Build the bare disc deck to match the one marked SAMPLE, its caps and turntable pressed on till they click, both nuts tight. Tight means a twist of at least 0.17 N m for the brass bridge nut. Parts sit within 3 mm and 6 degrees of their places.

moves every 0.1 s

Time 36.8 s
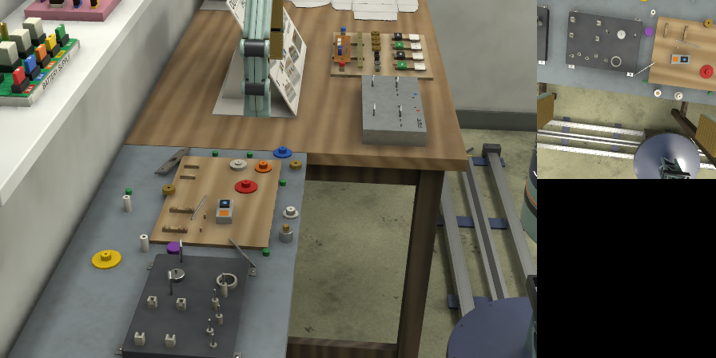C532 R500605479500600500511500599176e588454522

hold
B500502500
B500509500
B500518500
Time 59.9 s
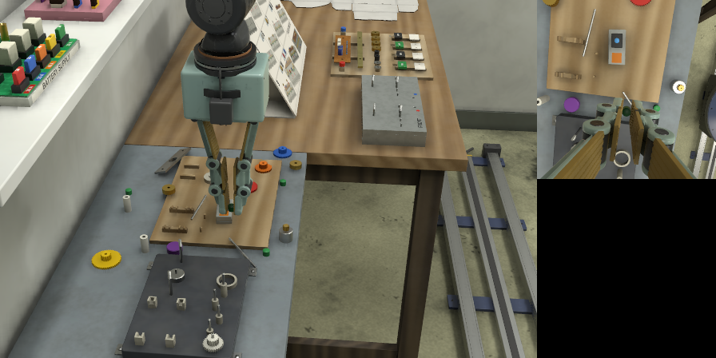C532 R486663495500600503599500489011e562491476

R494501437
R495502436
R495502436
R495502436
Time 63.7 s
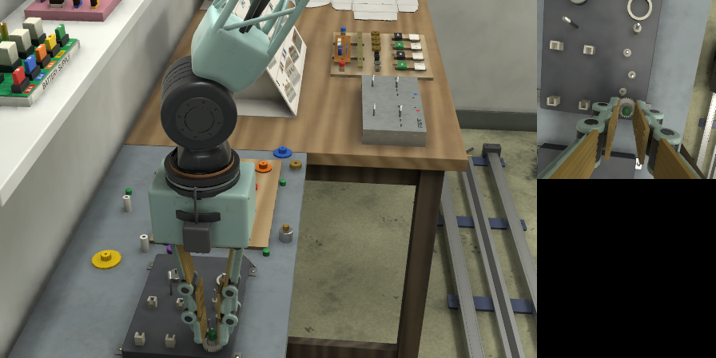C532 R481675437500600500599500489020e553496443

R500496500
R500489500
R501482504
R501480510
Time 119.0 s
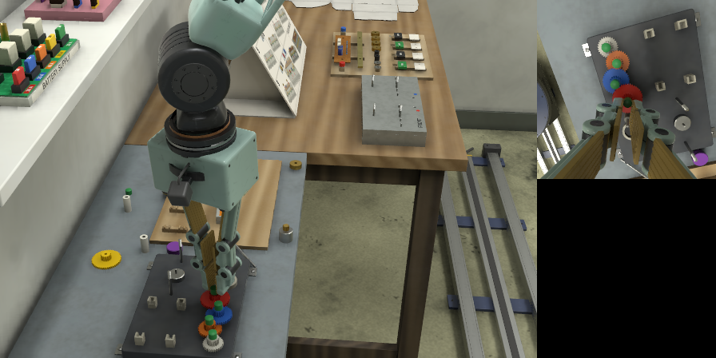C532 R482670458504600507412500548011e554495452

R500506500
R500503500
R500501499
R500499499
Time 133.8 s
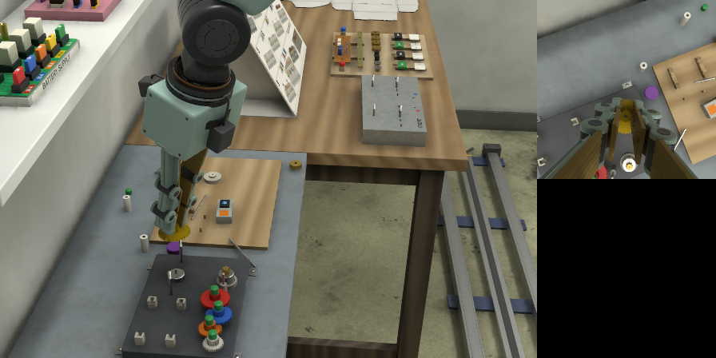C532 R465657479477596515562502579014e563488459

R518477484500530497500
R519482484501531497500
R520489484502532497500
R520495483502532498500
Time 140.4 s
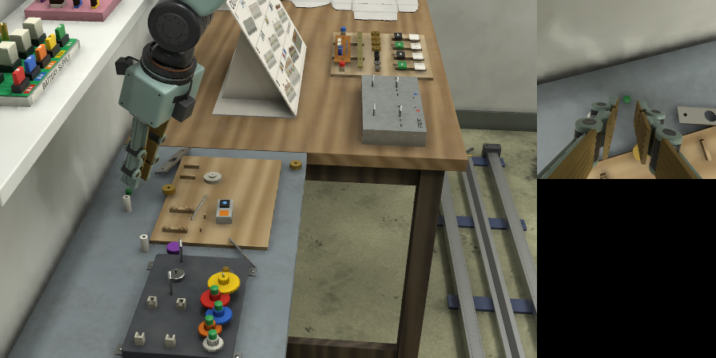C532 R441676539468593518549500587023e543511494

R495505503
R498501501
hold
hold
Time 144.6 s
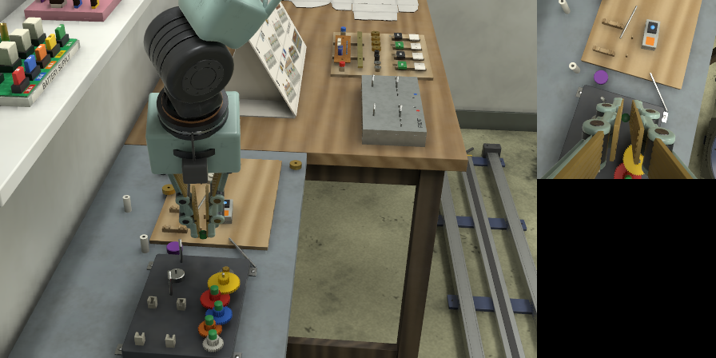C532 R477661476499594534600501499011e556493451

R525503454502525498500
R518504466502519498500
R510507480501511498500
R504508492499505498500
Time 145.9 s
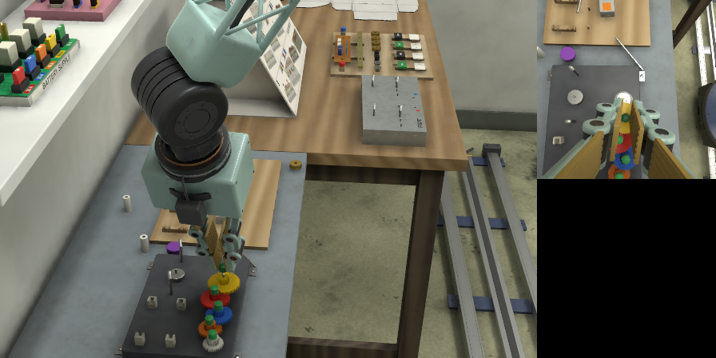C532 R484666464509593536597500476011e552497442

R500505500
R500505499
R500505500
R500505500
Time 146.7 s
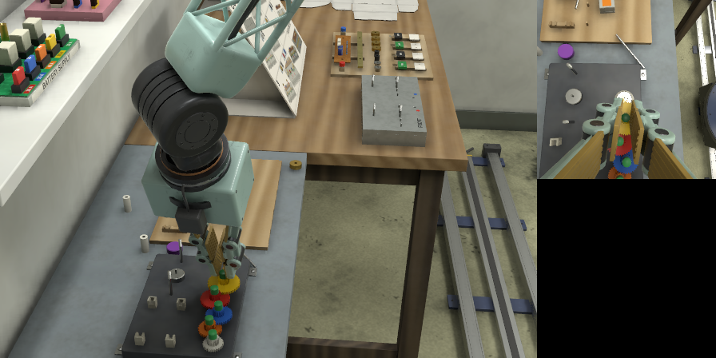C532 R484669464509593536597500476011e550498441

R500504500
R500502500500500500500
R501500500
R501499500
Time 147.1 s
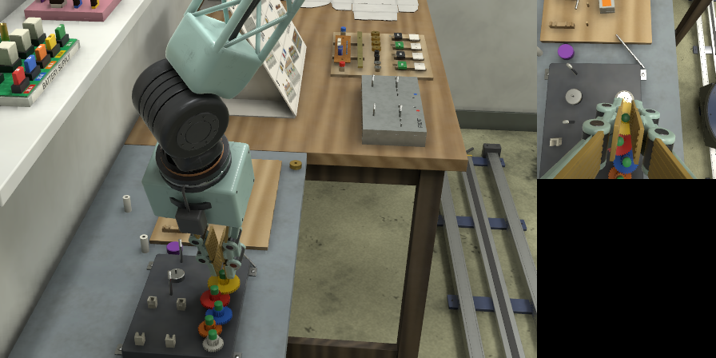C532 R484669464509593536597500476011e550498441

hold
R500499500
hold
R500499500500500500510
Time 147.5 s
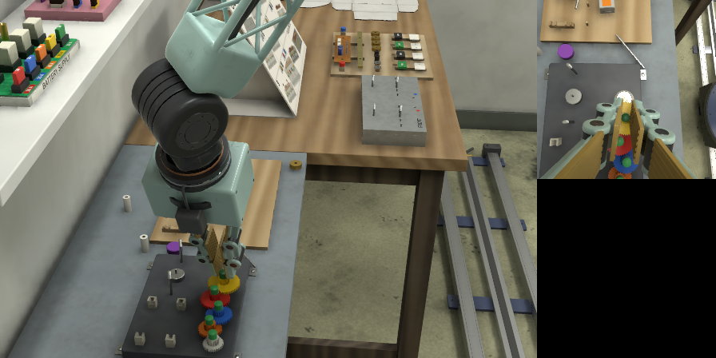C532 R484669464509593536597500476011e550498441

R500499500500500500509
hold
hold
hold
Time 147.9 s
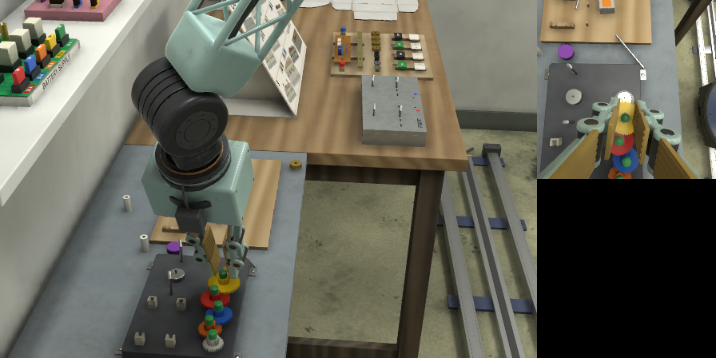C532 R484668464509593536597500476020e550498441

R500496500
R500489500
R499488508498500501500
R497493520494500502494
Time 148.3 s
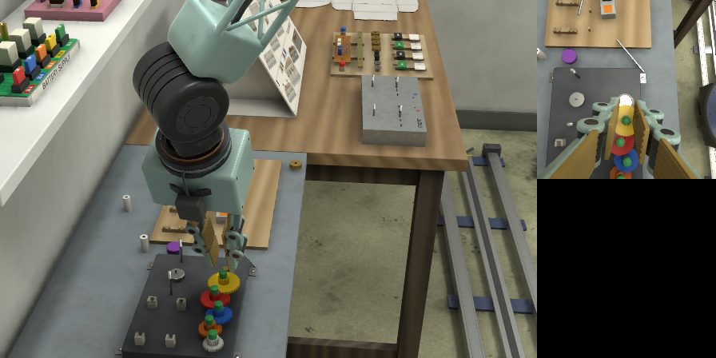C532 R484665466508594534597500476020e553496443

R495500533489500503500
R494503541486501503500
R493504546485501504500
R493504547484501505500
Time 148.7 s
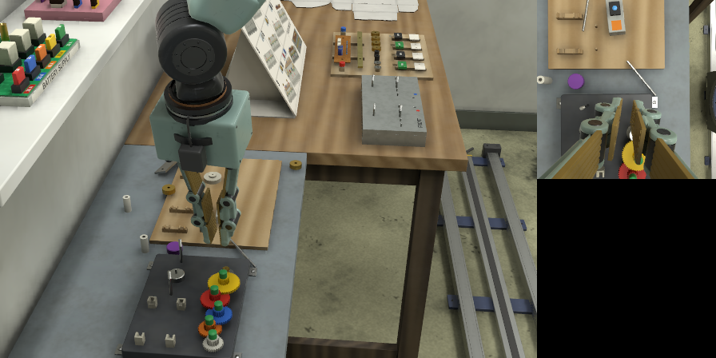C532 R481666484504599515597500475014e555494460

R493504546485500505500
R492505546485500505500
R492505546485501505500
R493505548485501505500
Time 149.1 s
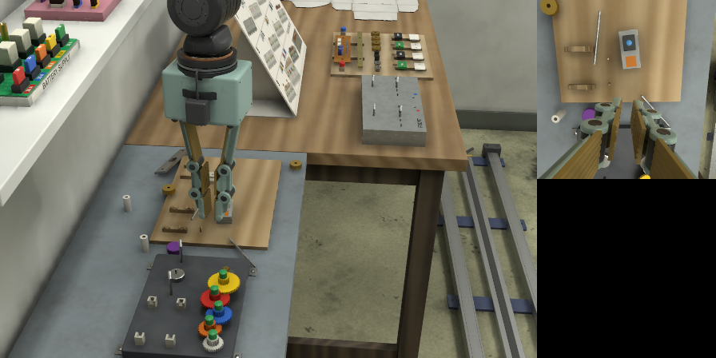C532 R478668503498600492597500474014e556497481

R492505549484501505500
R492505551483501505500
R492506550484500505500
R493506540487500505500
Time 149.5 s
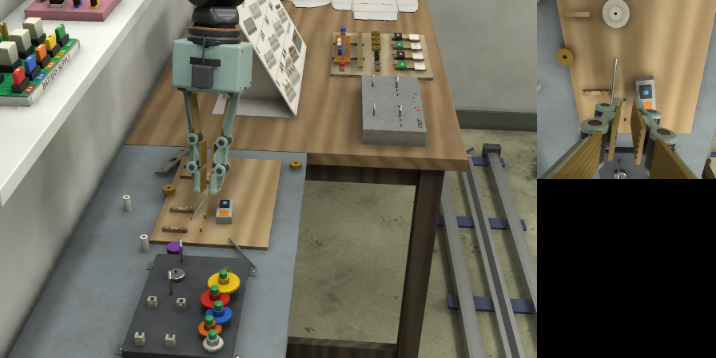C532 R475670522493596472597499474014e554506505

R493508527491501503500
R492511513496501502500
R491514504
R494511500
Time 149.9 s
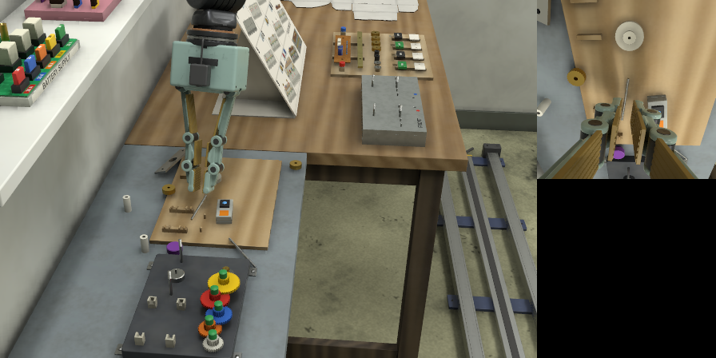C532 R471675530490592463596499474014e551514515

R496507500
hold
hold
hold
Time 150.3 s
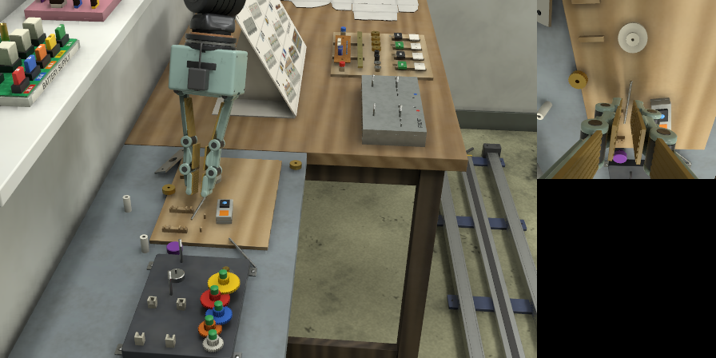C532 R470676530490593464596500473014e550514516

R500502500
R500506500
R501510499
R501513499
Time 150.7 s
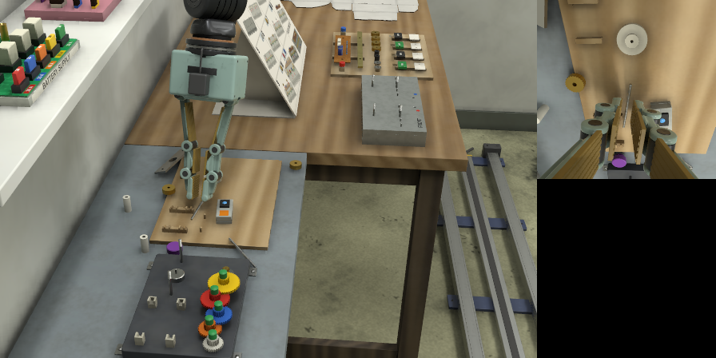C532 R471678530490593464596500473014e549515516

R500511500
R500508500
hold
hold
R500504500500500500493
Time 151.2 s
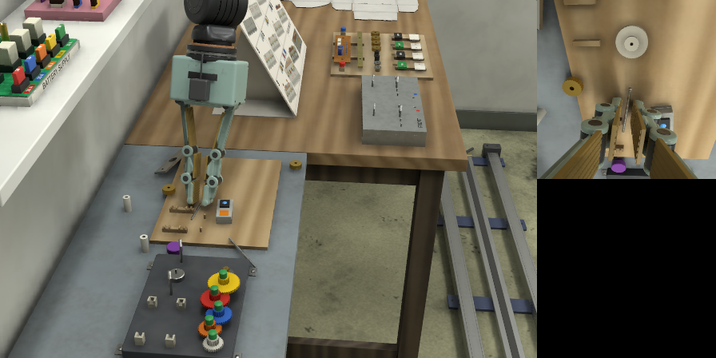C532 R471680530490593464596500473014e548517517

R500504500500500500493
R500504500500500500493
hold
R500503499500500500495
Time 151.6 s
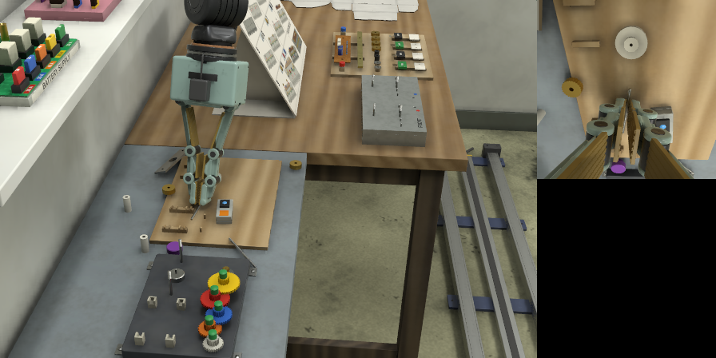C532 R471681530490593464596500473005e548517517

hold
hold
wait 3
R500495499
R500486498
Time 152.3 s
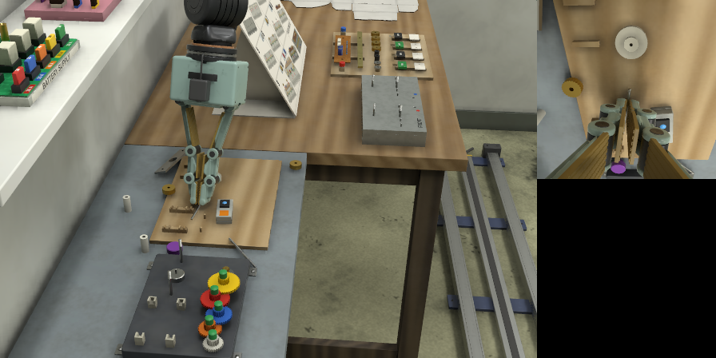C532 R471680530490593464596500473003e549516516

R501475494
R502470487500499501500
R505474469500498502500
R507482452500497503500
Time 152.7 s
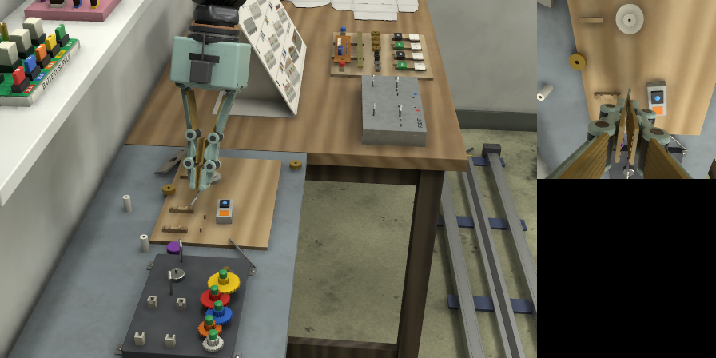C532 R472669523488593465597502474003e554508510

R508487441500497503500
R509486438500496503500
R506487438499496503500
R501489439499496503500
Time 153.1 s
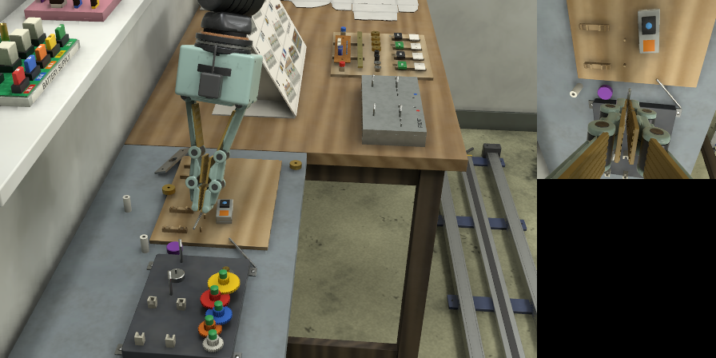C532 R475664497485593466597508479003e560497493

R490494441499496503500
R479498442499496503500
R472501442499496504500
R471501442499496505500
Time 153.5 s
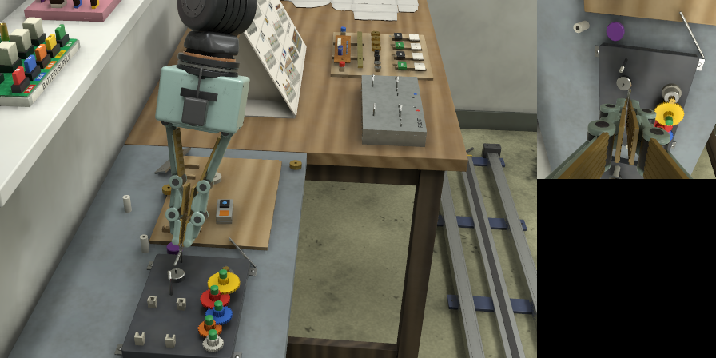C532 R468662472483593466598512485003e557495479

R473501447499497505500
R476504456499497504500
R485509473
R493516488498499503500
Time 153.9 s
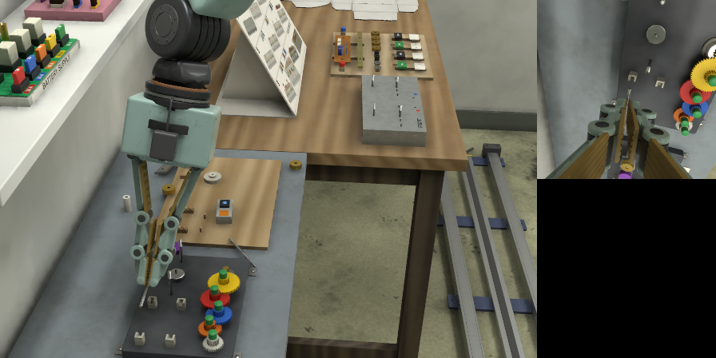C532 R459664453481592467598516489003e552498469

R497520497
R499521500
R499516501
R500508501
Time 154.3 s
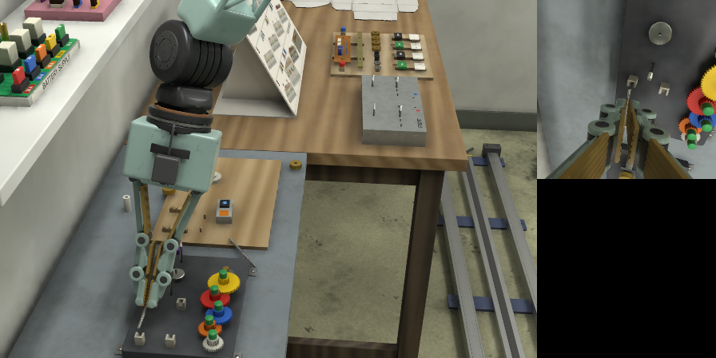C532 R458672452479591464598518489003e547502470

R500503501
hold
hold
hold
R500501500
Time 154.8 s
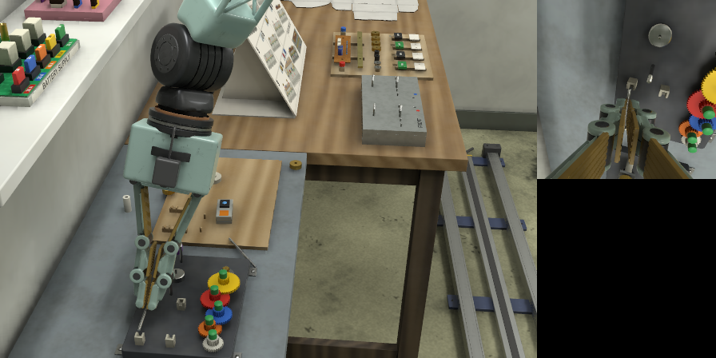C532 R458673452479591465598518489003e546502470

R500503500
R499505500
R499505500
R500504500
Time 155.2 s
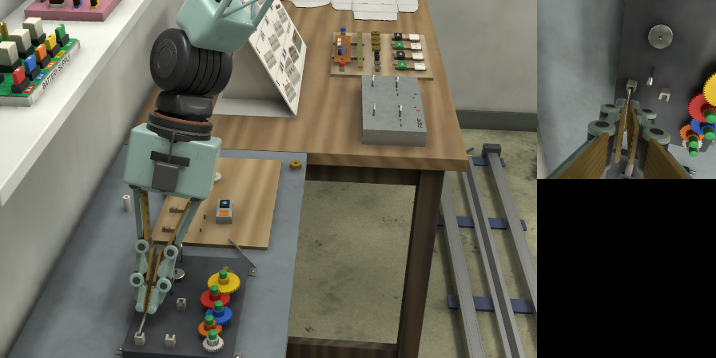C532 R458675452480591465598518489003e545503470

R500504500
R500504500
R500505500
hold
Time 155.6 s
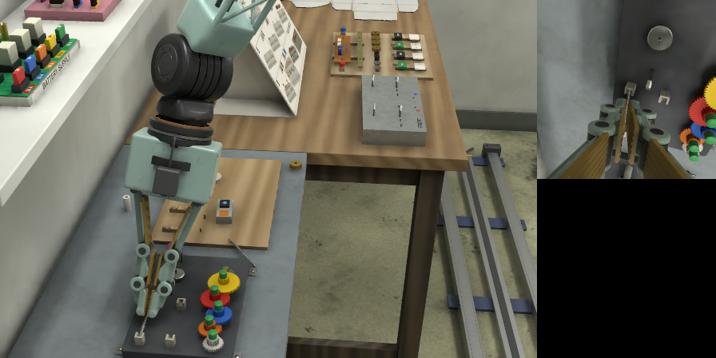C532 R458677452479591465598518489003e544504470

hold
R500500500
hold
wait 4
R500500500500500500510
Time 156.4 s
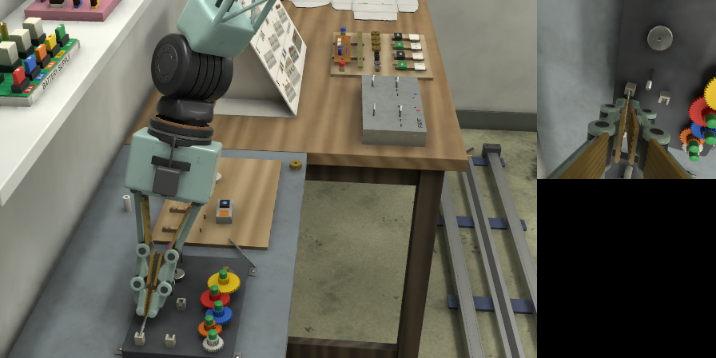C532 R458677452479591465598518489003e544504470

R500500500500500500506
hold
hold
R500497500
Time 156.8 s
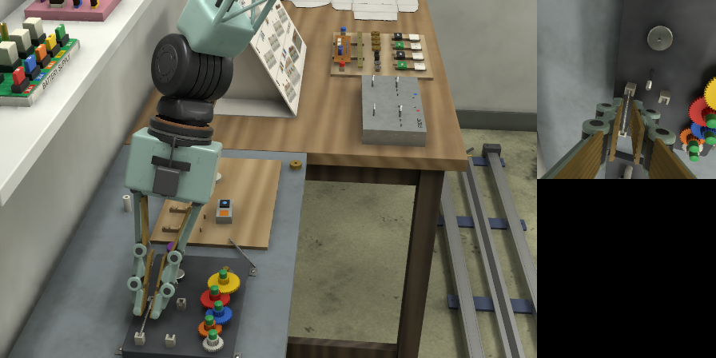C532 R458677452479591465598518489012e544504470

R500490500
R501481501501500500500
R503473503503499500500
R509473509507496501500
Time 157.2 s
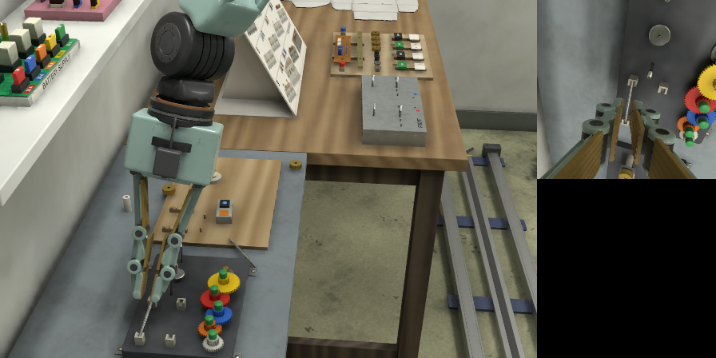C532 R459668453479592467598519491012e549500469

R518479520513492503500
R524486527518489504500
R526490528519488503500
R524492527519489501500
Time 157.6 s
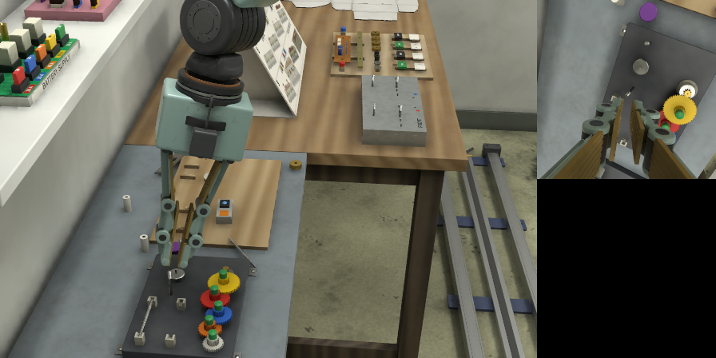C532 R467662463477596483596525509012e561490466

R522494525519490500500
R519499520516492500500
R516503517514493499500
R514506517513493499500
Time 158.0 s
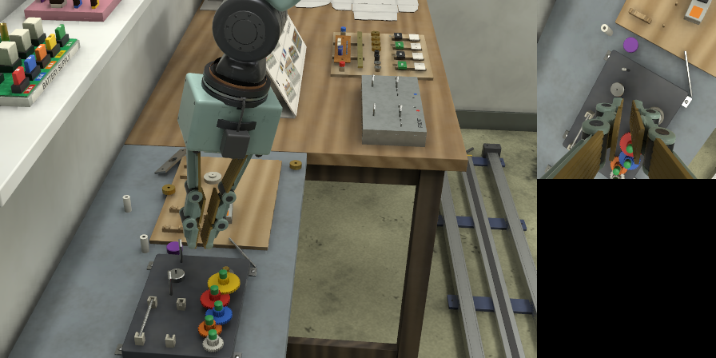C532 R476661473476597503593522528012e568486462

R514505516513493499500
R515505516512494499500
R513507515512494499500
R513508515512495498500
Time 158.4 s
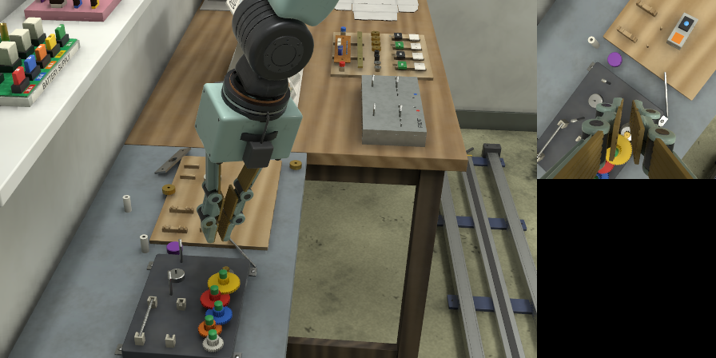C532 R482663479475596514590517539012e569485460

R513509514511495498500
R513509514511495498500
R513509514511494499500
R513511514512494498500
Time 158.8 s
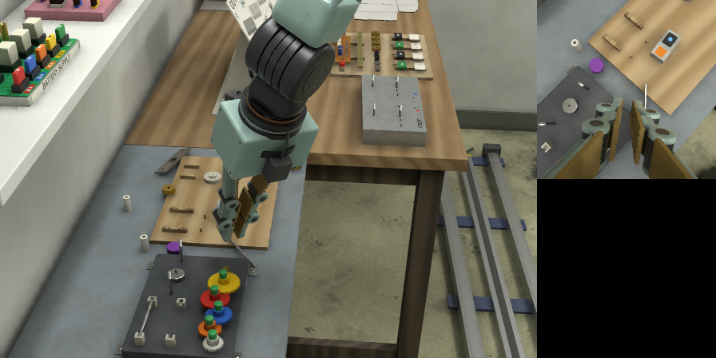C532 R487667485475593526587509549012e567486459

R514512516512494498500
R511515514511495498500
R507516509
R501516504
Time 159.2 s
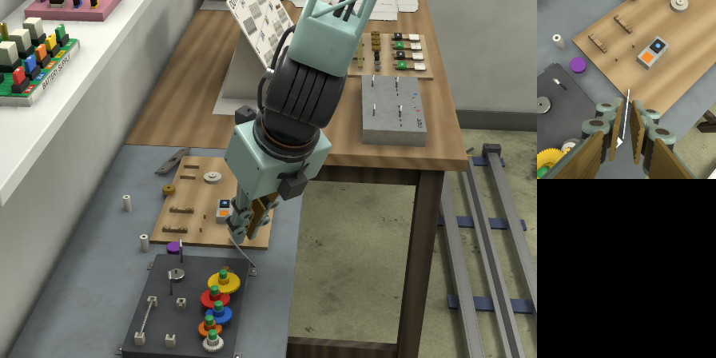C532 R491673491475590536583501556012e562489457

R501512502
R500507500
R500503500501500500500
R500501500
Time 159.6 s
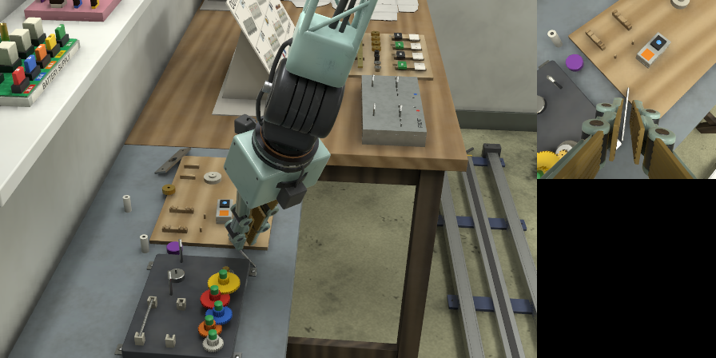C532 R491676491475589537583500555012e558492457

hold
hold
R500503500
R500506500
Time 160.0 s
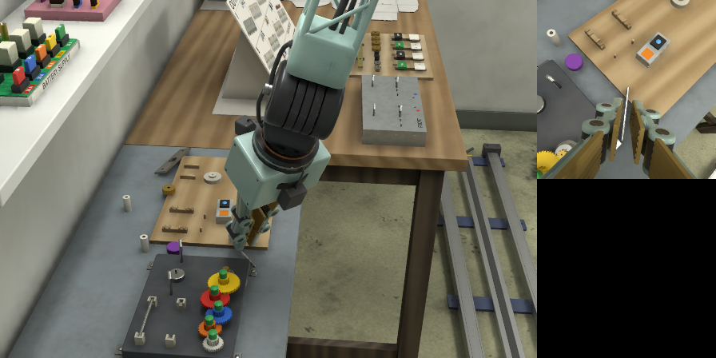C532 R491677491475589537583500555012e558492457

R499511501
R499513502
R498512502
R499507501
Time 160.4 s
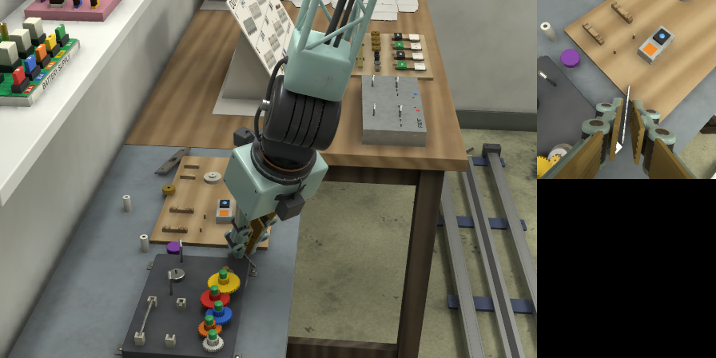C532 R491682492475589538583500555012e553495458

R500503500
hold
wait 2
R500500500500500500488
hold
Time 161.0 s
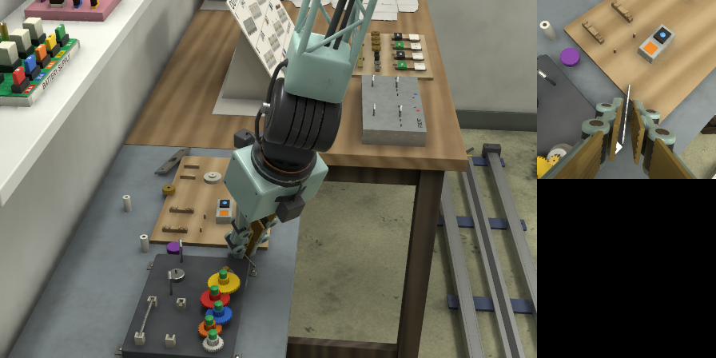C532 R491682492475589537583500555012e553496458

hold
hold
hold
hold
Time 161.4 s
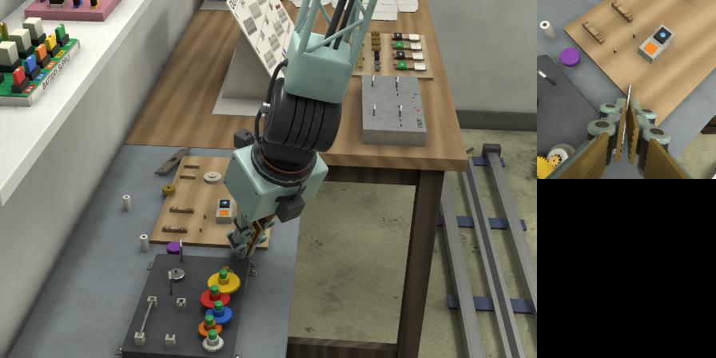C532 R491682492475589538583500555003e553496458

hold
hold
R500493499
R501484498
R501473494499501500500
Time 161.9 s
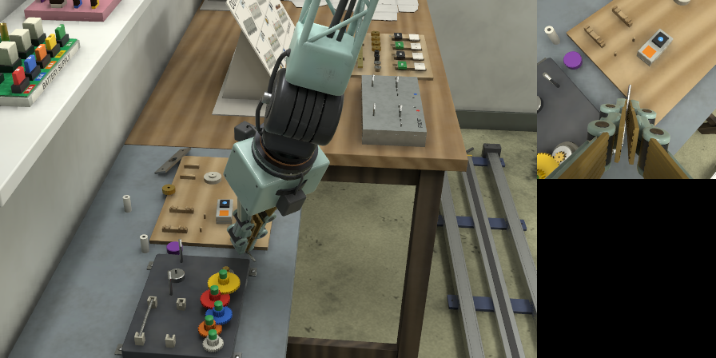C532 R491679491475589538583500555003e556494457

R498467490499503499500
R493472482498507499500
R487482476497511499500
R484488473497512499500
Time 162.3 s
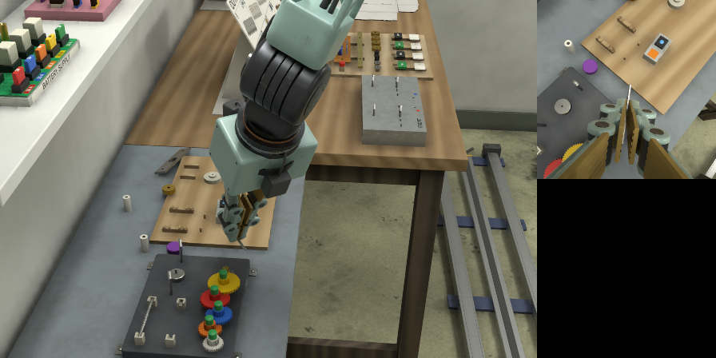C532 R488667483480591537589501545003e564488453

R482488467496514499500
R478487460495517499500
R475493455495520498500
R472505451495522498500
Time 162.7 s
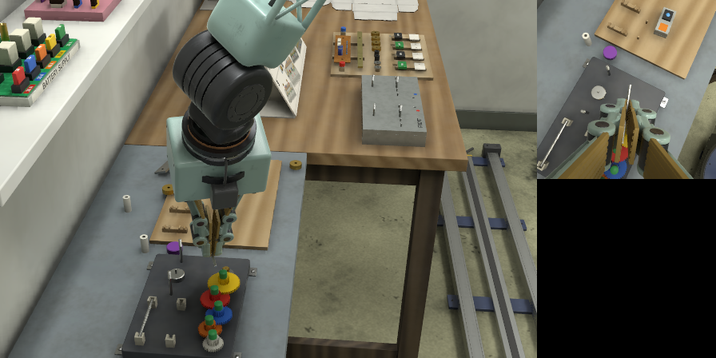C532 R480662468490593536597502523003e560491444

R471516451496522499500
R474520453497521499500
R479519462498516500500
R486517478498510500500
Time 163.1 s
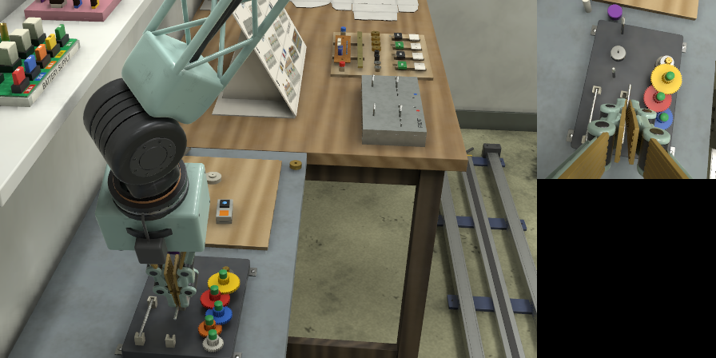C532 R468670447504594534600499491003e545503433

R494512491498505501500
R498509499
R499506501
hold
